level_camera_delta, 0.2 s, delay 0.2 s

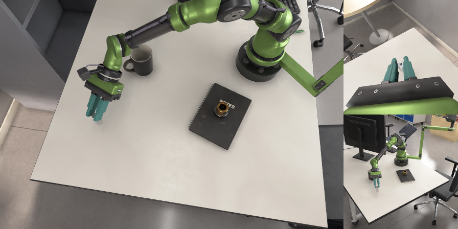R -235 658 274, -41 63 -66, -85 -1 52, 18. Camera 777, 0 92 38, 100 0 0

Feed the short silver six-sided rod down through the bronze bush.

R610477513500468500491
